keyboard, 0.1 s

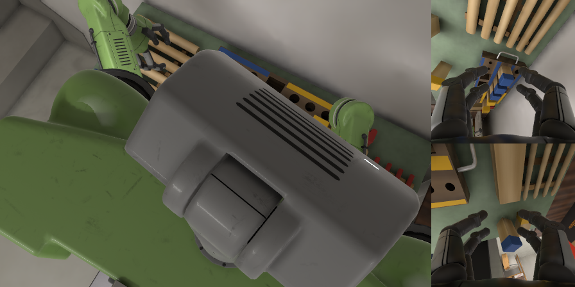R 302 1069 242, 5 93 -36, 83 -24 -50, 53, tips 18 -34 146, 18 34 146, -18 34 146, -18 -34 146. L -172 971 580, 37 93 7, 17 -14 98, 52, tips 19 34 146, 18 -34 146, -18 -34 146, -18 34 146. Base. Camera 1199, -1 95 31, 100 2 0

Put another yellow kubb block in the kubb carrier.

R> d12 f2 s21 k3 e1 j5 L> x1
